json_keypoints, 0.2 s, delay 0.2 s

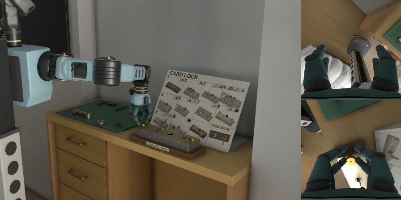R 301 -459 73, 3 5 -100, 87 -49 0, 15, tips 19 -16 131, 19 16 131, -19 18 132, -19 -18 132. L 299 301 256, 0 0 -100, 39 -92 0, 112, tips 19 66 131, 19 -66 131, -19 -66 131, -19 66 131. Base. Camera -1067 -1218 613, 85 44 -27, 46 -89 0
{"right": {"points": [297.4, -465.4, 192.5, 285.6, -450.5, 72.7, 316.2, -467.7, 72.7], "thumb": [19.0, -15.6, 131.2], "index": [18.6, 15.7, 131.0], "middle": [-18.6, 18.5, 132.1], "ring": [-18.6, -17.8, 131.8]}, "left": {"points": [298.9, 301.4, 376.3, 324.6, 240.8, 256.3, 273.5, 362.2, 256.3], "thumb": [18.6, 66.1, 131.0], "index": [18.6, -66.1, 131.0], "middle": [-18.6, -66.1, 131.0], "ring": [-18.6, 66.1, 131.0]}, "base": [0.0, 0.0, 0.000]}

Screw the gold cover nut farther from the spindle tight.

{"right": {"points": [296.4, -466.8, 192.1, 286.4, -450.6, 72.3, 314.8, -471.4, 72.3], "thumb": [19.0, -15.8, 131.2], "index": [18.6, 15.8, 131.4], "middle": [-18.6, 6.1, 127.5], "ring": [-18.6, -8.3, 128.2]}, "left": {"points": [298.7, 301.0, 376.4, 324.5, 240.5, 256.4, 273.5, 361.8, 256.4]}, "base": [0.0, -0.1, 0.000]}
